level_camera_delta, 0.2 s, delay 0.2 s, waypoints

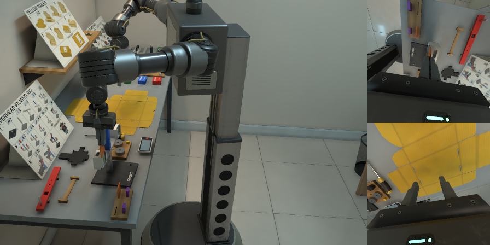R -303 814 1813, 0 100 0, 20 0 98, 53. L -279 768 1157, 0 100 0, -99 0 12, 2. Base. Camera 1002, 2 50 86, 100 -4 0

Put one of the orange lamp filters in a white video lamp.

R500500500501499500500 L500504500500498500498 B501500500
